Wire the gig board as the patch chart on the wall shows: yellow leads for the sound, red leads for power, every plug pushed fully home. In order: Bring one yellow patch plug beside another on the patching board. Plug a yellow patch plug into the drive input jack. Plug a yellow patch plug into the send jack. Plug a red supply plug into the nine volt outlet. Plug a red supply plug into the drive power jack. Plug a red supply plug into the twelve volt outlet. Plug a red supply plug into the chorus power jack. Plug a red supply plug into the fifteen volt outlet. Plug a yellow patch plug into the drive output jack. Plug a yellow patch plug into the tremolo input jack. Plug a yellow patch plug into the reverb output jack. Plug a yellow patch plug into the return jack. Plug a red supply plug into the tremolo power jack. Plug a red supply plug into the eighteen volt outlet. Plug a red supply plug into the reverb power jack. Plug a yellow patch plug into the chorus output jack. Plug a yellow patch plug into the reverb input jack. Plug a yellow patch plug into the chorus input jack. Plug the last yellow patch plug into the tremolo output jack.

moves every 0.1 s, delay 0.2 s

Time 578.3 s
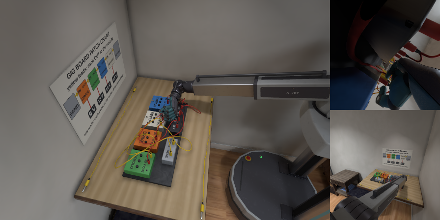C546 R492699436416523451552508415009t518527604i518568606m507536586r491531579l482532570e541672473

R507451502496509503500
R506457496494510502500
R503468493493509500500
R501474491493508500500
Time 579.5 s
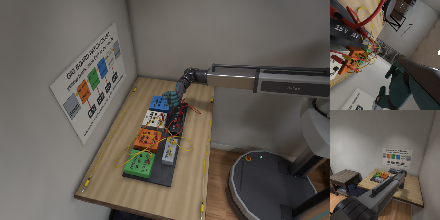C546 R495669434406515469531499405010t518527604i518568606m507536586r491531579l482532570e554652465

R501494496496503499500t500501500
R502488491492505498500
R502485489491507497500
R501486489491507497500
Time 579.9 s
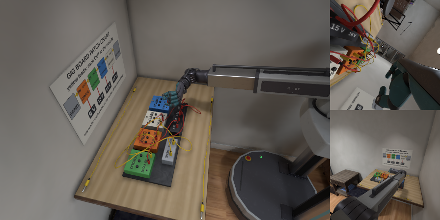C546 R495666432405515471528493404009t518527604i518568606m507536586r491531579l482532570e556651463

R501490489491506497500
R501494489491506497500
R501495488491506497500
R501495488491505497500
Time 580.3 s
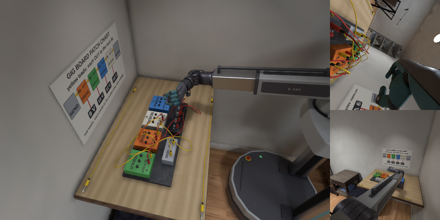C546 R495662427404517479518480404009t518528604i518568606m507536586r491531579l482532570e560650456

R501495489491504497500
R501496488491504497500
R501496488491505497500
R501497488491505496500
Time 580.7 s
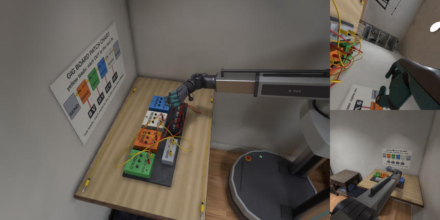C546 R496660422403519483510467406009t518528604i518568606m507536586r491531579l482532570e563650449

R500497488491504496500
R500497488491503496500
R501497488491503496500
R501497487491503496500
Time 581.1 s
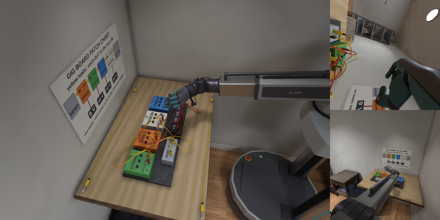C546 R496659417404523486502454411009t518528604i518568606m507536586r491531579l482532570e566650443

R500497488491504496500
R500497488491504496500
R501498487491503496500
R501498488491503496500
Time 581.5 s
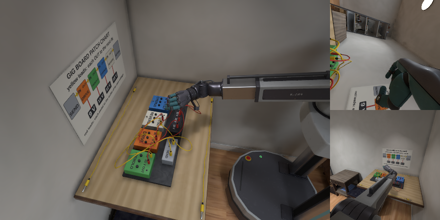C546 R496658411405528488494443418009t518528604i518568606m507536586r491531579l482532570e568650436

R501498488491502496500
R501498488491502496500
R501498488491503496500
R501498488491503495500
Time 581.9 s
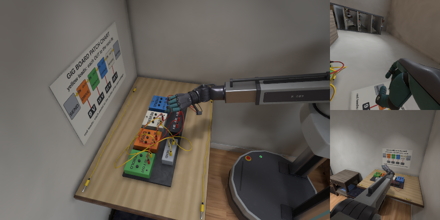C546 R497657405406532487487434426009t518528604i518568606m507536586r491531579l482532570e570650430

R501498488491502495500
R501498488491502496500
R502498488491502496500
R502499489491502495500
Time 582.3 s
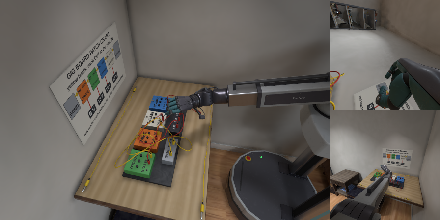C546 R497656400408537486480426436009t518528604i518568606m507536586r491531579l482532570e571650423

R502499488491502495500
R502499488491502495500
R503500488491502495500
R503500488491502495500
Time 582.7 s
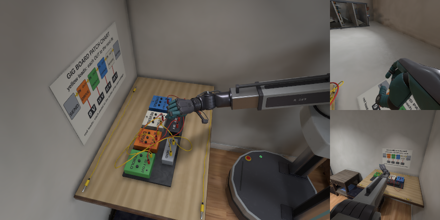C546 R498656394411542484472420447009t518528604i518568606m507536586r491531579l482532570e573649418

R504500489490502495500
R504501488491502494500
R504501488491502494500
R504501487491502495500
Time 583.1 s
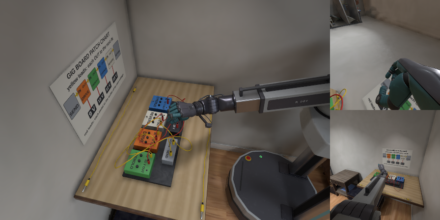C546 R500657388414547481464416459009t518528604i518568606m507536586r491531579l482532570e576649412

R504502487491501495500
R504502488491501494500
R505502487491501494500
R505502487491501494500
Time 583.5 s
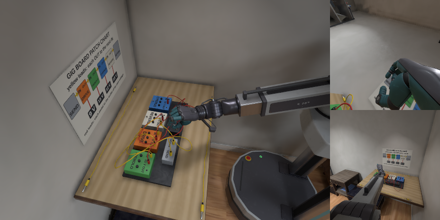C546 R502658382417551476456415471009t518528604i518568606m507536586r491531579l482532570e578649406

R506503487491501494500
R506504487491501494500
R506504487491502493500
R506504486492501493500
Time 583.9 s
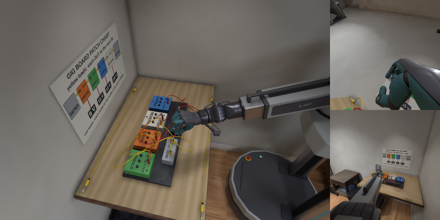C546 R505659376422554470448416483009t518528604i518568606m507536586r491531579l482532570e581648401

R507505485492501493500
R509506482493501492500
R510507481493501491500
R511508479494501491500
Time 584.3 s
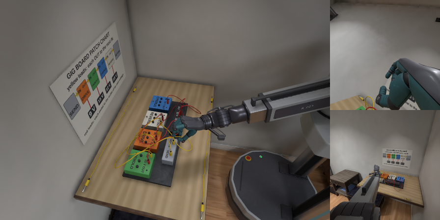C546 R508661369427559465439421494009t518528604i518568606m507536586r491531579l482532570e584648394

R515512471497501489500
R520516464501500487500
R517513471502500490500
R510508484502500494500
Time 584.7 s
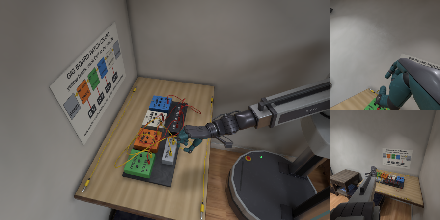C546 R515667357437568463427432498009t518528604i518568606m507536586r491531579l482532570e590646385

R507507489501500496500
R506507491501500496500
R506506491502500496500
R506506491502500496500
